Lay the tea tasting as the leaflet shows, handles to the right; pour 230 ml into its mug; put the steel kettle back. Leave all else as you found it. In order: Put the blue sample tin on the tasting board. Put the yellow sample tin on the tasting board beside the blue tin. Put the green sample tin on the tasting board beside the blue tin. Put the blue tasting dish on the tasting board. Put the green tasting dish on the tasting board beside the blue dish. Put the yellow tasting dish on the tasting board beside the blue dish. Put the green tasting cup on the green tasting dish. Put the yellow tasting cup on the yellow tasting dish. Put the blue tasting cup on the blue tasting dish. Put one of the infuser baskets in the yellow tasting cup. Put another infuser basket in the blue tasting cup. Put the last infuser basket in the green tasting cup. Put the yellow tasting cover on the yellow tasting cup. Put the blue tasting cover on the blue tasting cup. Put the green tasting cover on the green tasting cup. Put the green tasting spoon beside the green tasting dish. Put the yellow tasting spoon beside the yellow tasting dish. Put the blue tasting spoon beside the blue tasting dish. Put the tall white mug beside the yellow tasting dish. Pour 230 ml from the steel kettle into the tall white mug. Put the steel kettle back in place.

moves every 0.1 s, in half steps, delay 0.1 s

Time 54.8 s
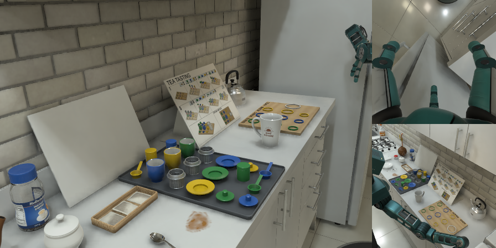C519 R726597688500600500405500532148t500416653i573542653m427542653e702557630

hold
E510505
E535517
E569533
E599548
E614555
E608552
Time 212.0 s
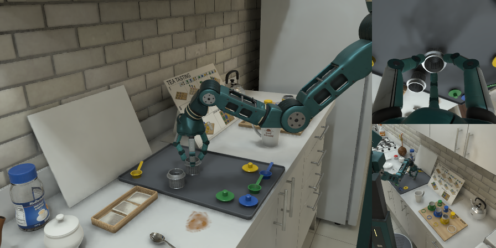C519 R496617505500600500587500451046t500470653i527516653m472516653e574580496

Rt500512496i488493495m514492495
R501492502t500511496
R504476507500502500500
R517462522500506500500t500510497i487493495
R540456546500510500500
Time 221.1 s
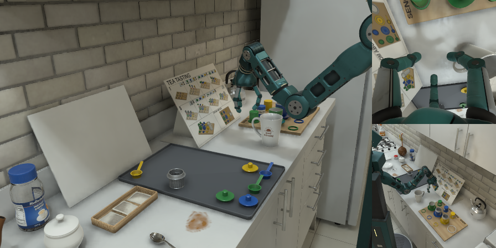C519 R551599584501600499534499406062t500461653i534520653m466520653e594584534

R423506409500472500500
R425506408499472503500
R425506405499472503500
R429508403498472501500
R432508404500472500500
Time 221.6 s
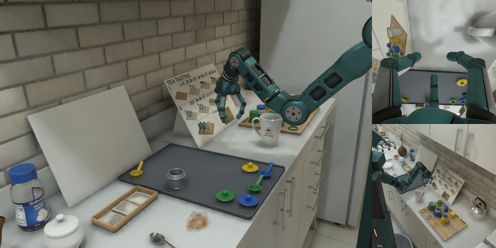C519 R531601560501600500556499417062t500461653i534520653m466520653e586585523

R433508403498472501500
R437508400498474501500
R438510399498474501500
R440512398501474502500
R440510398501474502500
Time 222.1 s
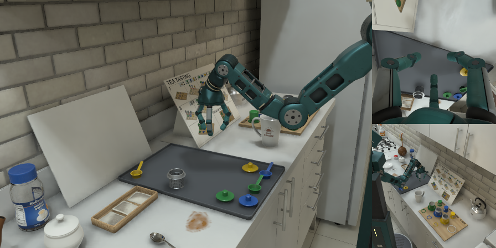C519 R514603535501600499575499434062t500461653i534520653m466520653e579583511

R440510398498476501500
R438510399498476501500
R438510399498476501500
R439510397499478503500
R440510398499480503500
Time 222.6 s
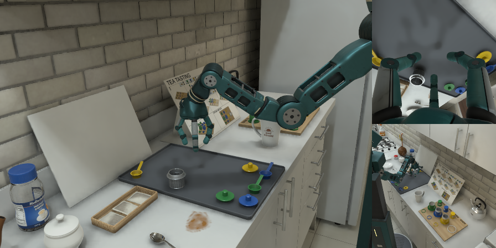C519 R497606509501600500587499451062t500461653i534520653m466520653e572578499

R442510402499480503500
R444508408498482501500
R456510426498486501500
R470510451499490503500
R485508477
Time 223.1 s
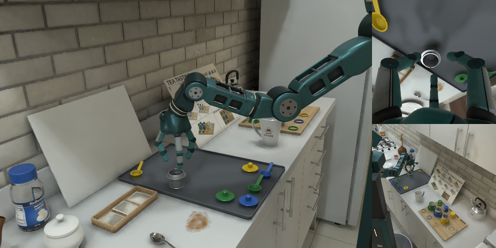C519 R484609487501600499594499465062t500461653i534520653m465520653e564568488

hold
hold
R501500502500500500500
hold
hold
R501512497
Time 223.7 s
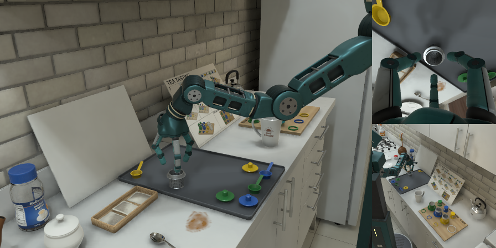C519 R483610485500600500594500466062t500461653i534520653m466520653e563566486

R501524497
R503530498
R502526499
R500524500
R500520500
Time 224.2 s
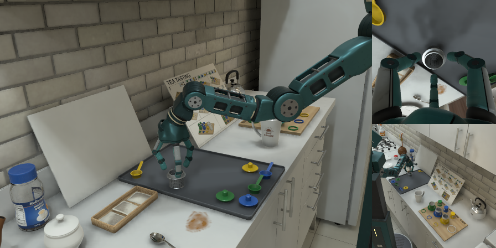C519 R483615484500600500594500466062t500461653i534520653m465520653e564568486

R500512500
hold
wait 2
Rt500506500i495497500m505497500
hold
Rt500506500i495497500m506497500
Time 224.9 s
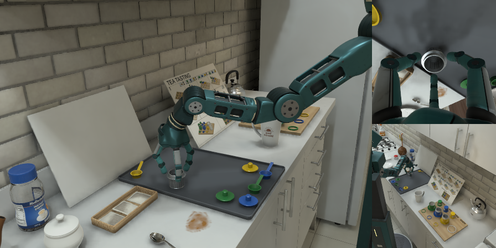C519 R483618484500600500594500466061t500462653i534519653m466519653e564568486

Rt500506500i495497500m506497500
Rt500506500i495497500m506497500
Rt500506500i495497500m506497500
Rt500501499i497498499m506496499
Rt500504498i495497498m506497498
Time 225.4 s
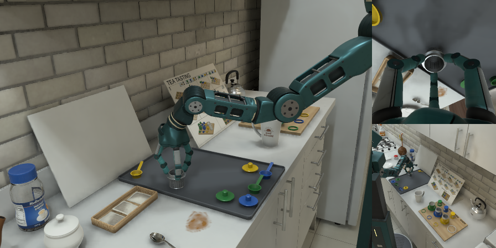C519 R483617484500600500594500466045t500470653i528516654m473515654e564568486

Rt500508497i490494496m509495496
Rt500511496i487492494m513493494
R502494503i487492495
R504478507
R515468526501504502500t500510497
R532472556501512502500
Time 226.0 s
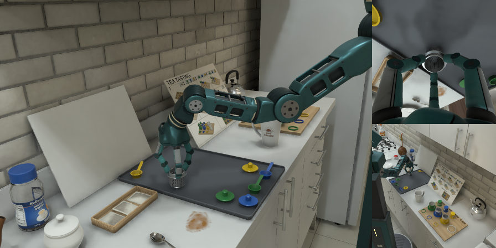C519 R483616485500600500594499466043t500471652i527516653m474515653e565569487

R549480581500518500500
R555480593499518498500
R557478597499520498500
R557478597502522499500
R556480595502522499500
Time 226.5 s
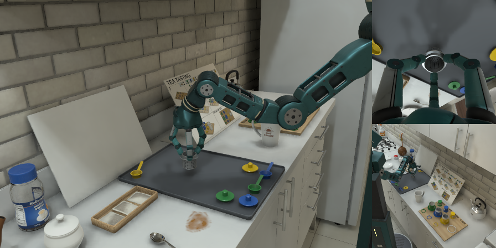C519 R495609504499600499589500454043t500471652i527516653m474515653e572578495

R556480595501522497500
R558480596499524498500
R558478596500524500500
R558480596502524499500
R559480593501526497500
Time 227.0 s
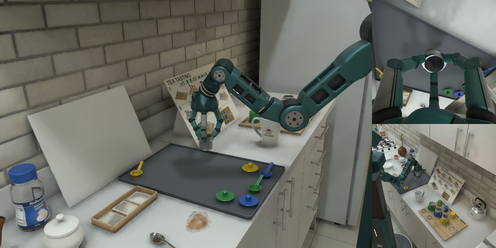C519 R510604528499600499577500437043t500471652i527516653m474515653e578583506

R562480591501526497500
R564480590502526499500
R566482588500526500500
R569482586500526500500
R571484585500528500500
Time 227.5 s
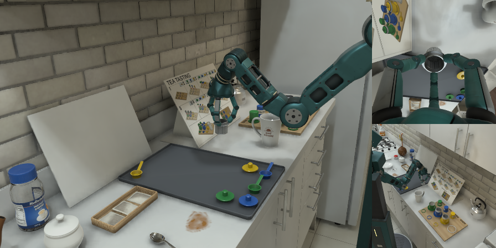C519 R526599551499600500561500421043t500471652i527516653m474515653e583585517

R574484583501528497500
R575486580501528497500
R576484579502528499500
R580486577500528500500
R583486575500528500500
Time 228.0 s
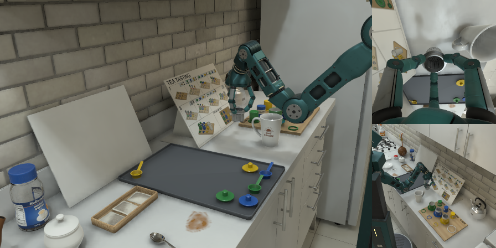C519 R546595572500600500539500408043t500471652i527516653m474515653e590585528

R586488572502528499500
R587490570502528499500
R589492566500528500500
R591492565500528500500
R593492561502528499500
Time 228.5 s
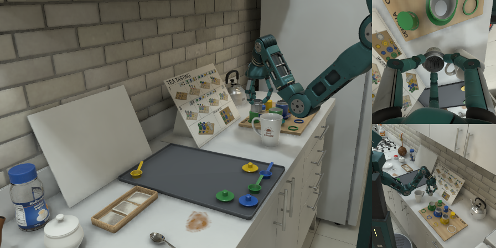C519 R568592590499600500515500401043t500471652i527516653m474515653e599584539

R591494557501528497500
R577500545499524498500
R553508530500516500500
R529512515502508499500
R511508505
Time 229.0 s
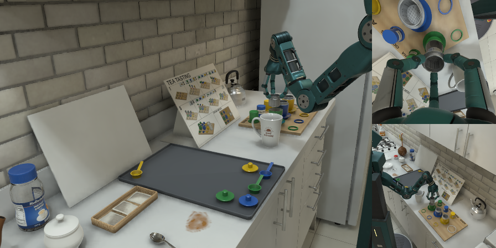C519 R589592603499600500494499400043t500471652i527516653m474515653e608583546

hold
hold
R500502500
R500504500497500499500
R499506498
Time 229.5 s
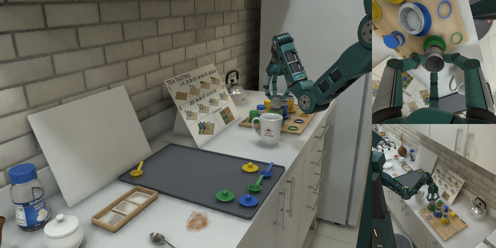C519 R590593604500600500493500400043t500471652i527516653m474515653e609584546

R499506498496500501500
R499510498497500499500
R500510500
R500512500
R500510500
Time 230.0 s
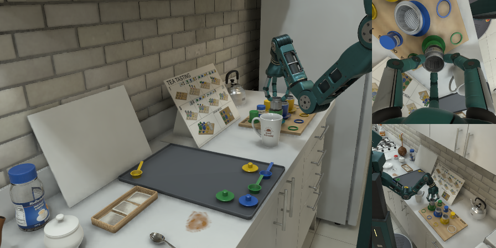C519 R590595604500600498492498400043t500471652i527516653m474515653e609584546

R500510500
R500510500
R500512500
R500512500
R499512498
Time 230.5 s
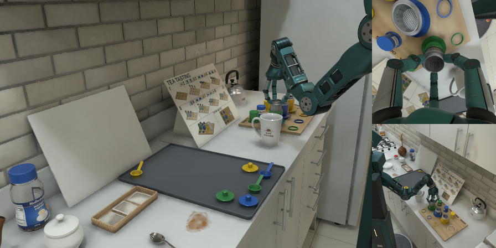C519 R590598604500600498493498400043t500471652i527516653m474515653e610585544

R499512498
R500512500i488492495
R500510500
R502510499i488492495
R502512499i488492495
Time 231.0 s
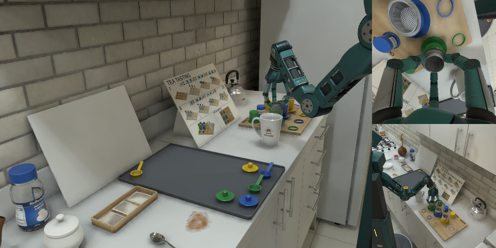C519 R590601604500600498492498400043t500471652i527516653m474515653e611587543

R500512500i488492495
R500512500i488492495
R500510500i488492495
R500510500t500509497i488491495
R500508500i488491495
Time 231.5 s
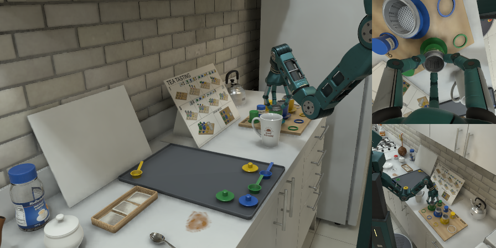C519 R590604604500600498493498400043t500471652i527516653m474515653e611588541

Ri488491495
Ri488491495
Ri488491495
Ri488491495
Rt500505499i494496498m507496498
Rt500501500i499500500m501500500
Rt500499500i501501500m499501500
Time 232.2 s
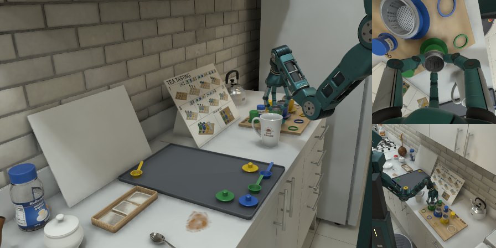C519 R590605604500600498492498400044t500470653i527516653m474515653e612588541

Rt500498500i502501500m498501500
Rt500498500i502501500m498501500
Rt500497500i502501500m498501500
Rt500493500i506503500m493504500
hold
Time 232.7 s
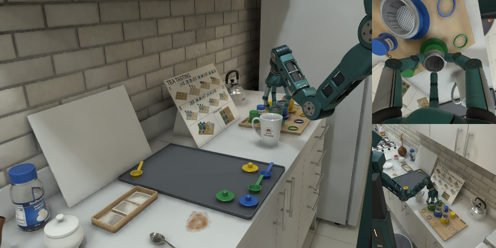C519 R590605604500600498492498400051t500467653i530517653m471517653e612588541

Rm496503499
Ri501501499
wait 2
R500492500
R500476500
R498464494
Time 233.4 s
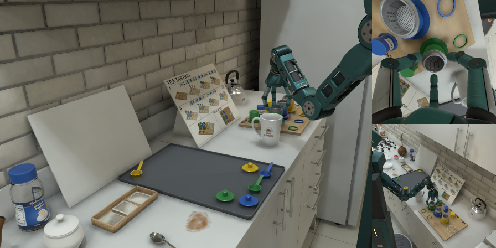C519 R590605604500600498492498400062t500461653i534520652m466520652e611588541

R495466484498498501500
R492478481498496501500
hold
R498496497
hold
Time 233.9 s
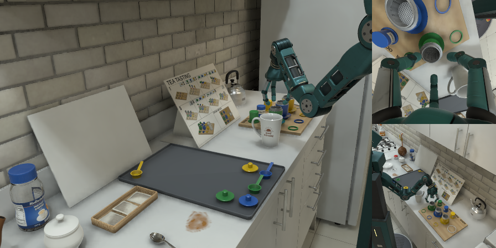C519 R589598601500600497494497400062t500461653i534520652m466520652e610586543

hold
R493494483500496500500t500506499i496498500m505497500
R482486462502492499500t500512499i491495500m509495500
R462476439507484500500t500512500i490494500m510494500
R446468425514476503500t500511500i490494500m510494500
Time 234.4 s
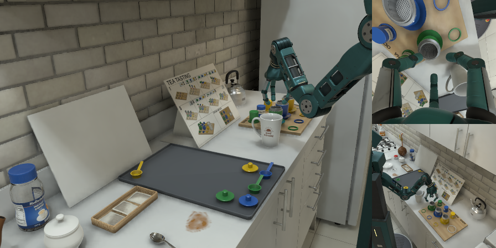C519 R587597598500600498497498400052t500467652i531518652m470517652e609587541

R435468416518470505500t500504500i495497500m504498500
R433472413518468505500t500503500i496498500m504498500
R434482407512468504500i499500500m501499500
R439490404509468503500t500504499i496497498m505497498
R441500400505468504500t500501500i499499500m502499500
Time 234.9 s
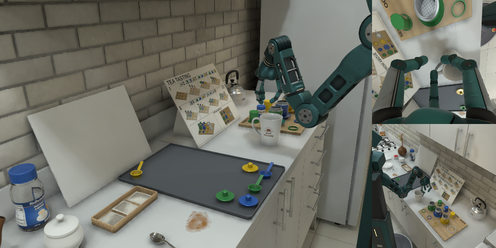C519 R571590577496599511521512403032t500477652i522512652m479512652e601591529

R445508399502468503500t500502499i498499499m502499499
R449516397498468501500t500504498i495497498m505497498
R454522398496468498500t500499500i501501500m499500500
R460528397495468496500t500501500i498499500m503498500
R465534396493470497500t500504499i495497498m505497498
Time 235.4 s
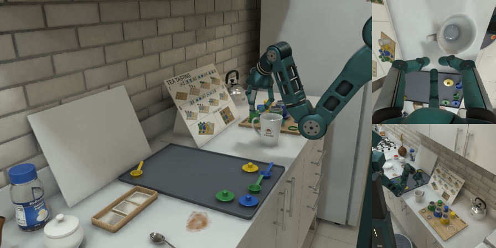C519 R557592551491599512548515413022t500481651i517510650m483510651e599595514

R472540396491472494500t500507497i492495496m509495496
R478542397490472492500t500497502i502501502m496502502
R483548398491472489500
R487552401490474488500
R485554405493474490500t500498500
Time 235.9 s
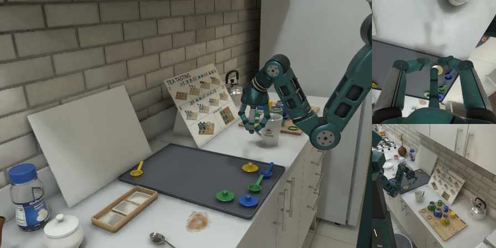C519 R550601527495600505567507426018t500482651i515509650m486508650e603599501

R479552413496474493500
R479546432498478497500
R483536456498486501500
R491520479
R497506495498498501500
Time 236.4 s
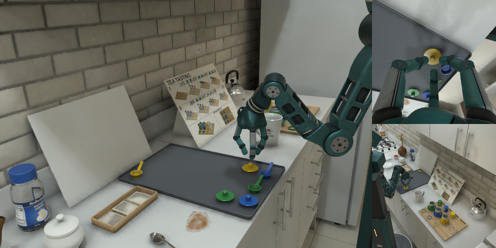C519 R545615505501600501582500443027t500478652i519511652m481511653e608601495

hold
hold
R499516498
R499534498499500503500
R499538498
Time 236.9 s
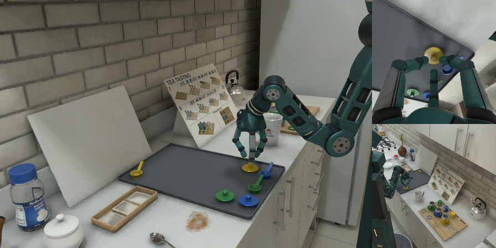C519 R544617504501600500582499443027t500478652i519511652m481511653e609601494

R500530500
R500516500
hold
hold
R500500500
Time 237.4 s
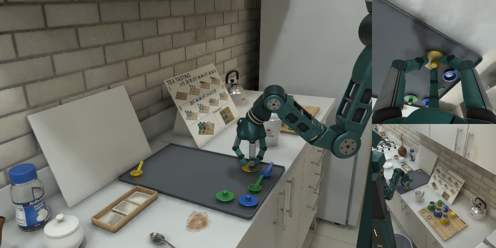C519 R544623504500600500582500443027t500478652i519511652m481511653e613603495

Rt500502500i498499500m503498500
Rt500504500i496498500m505497500
Rt500504500
Rt500504501i496497500m505497500
Rt500504501i496497500m505497500
Rt500505500i496497500m505497500
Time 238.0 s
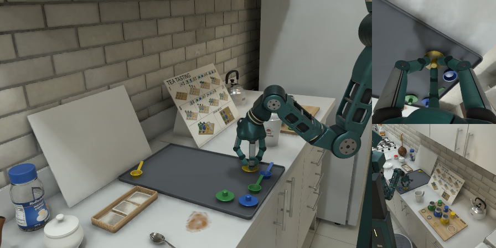C519 R544623504500600500583500443016t500483653i514508653m486508653e614603495

Rt500506500i495497500
Rt500503498i496498498m504498497
Rt500506496i492496495m509495494
Rt500509494i489493492m513493492
R500498500
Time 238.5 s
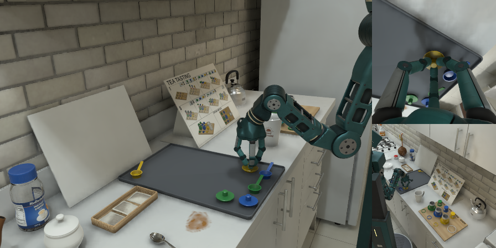C519 R544623504500600500583500443011t500485652i512507653m489507653e614603495

R500480500t500509496i489494494
R501458504500502500500
R509434521500508500500
R518420541500514500500
R519422569503520505500
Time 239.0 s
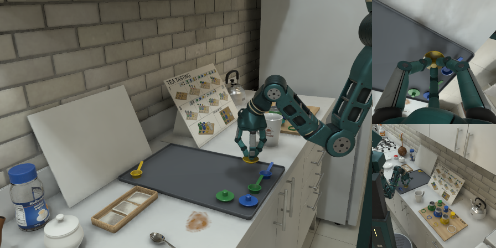C519 R546613507499600500580500441011t500486652i512507652m489507652e609602495

R516434590507524510500
R517444602509526513500
R516446604509528513500
R522450605510528512500
R526452605511528509500
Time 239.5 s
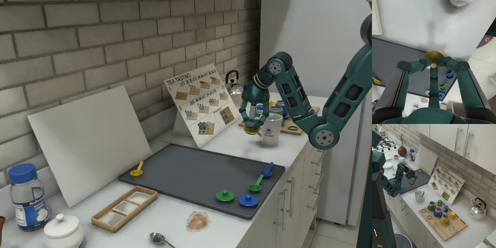C519 R550597530490599506565511425011t500486652i512507652m489506652e602598503

R531458604512530507500
R535460604509530506500
R542464604508532504500
R548468602506532501500
R552472600504532499500
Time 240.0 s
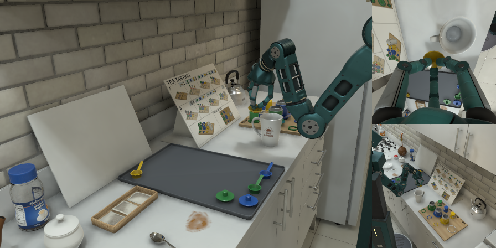C519 R560587557487598517542521412011t500486652i512507652m489506652e598594516

R555476601502532499500
R559482600500532500500
R563486600497532499500
R567492597493532497500
R570498595491530497500
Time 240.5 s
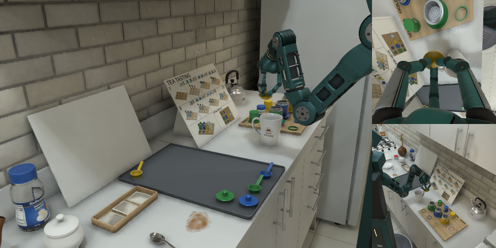C519 R575582583493598518515519403011t500486652i512507652m489506652e600589532

R573506593488530496500
R575512592483532497500
R574518590481532496500
R574522590482530498500
R566522596487524499500
